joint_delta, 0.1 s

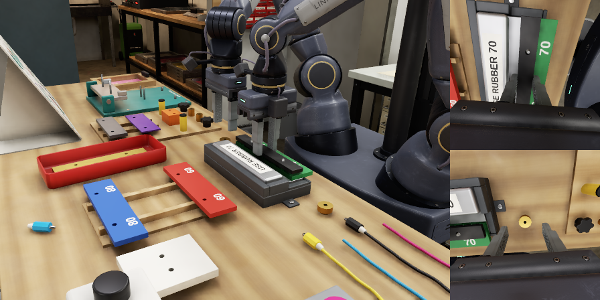R joints 29 11 46 122 -32 61 -147, 342 -191 921, 0 0 -100, 3 -100 0, 59. L joints -56 32 -16 107 -8 56 -43, 340 -23 917, 0 0 -100, -100 -2 0, 25. Torso joints 446. Base. Camera 786 613 1243, -44 -80 -40, -88 48 1

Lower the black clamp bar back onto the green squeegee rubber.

R494523489513474477522484 L500501500501500498500475 B500500500
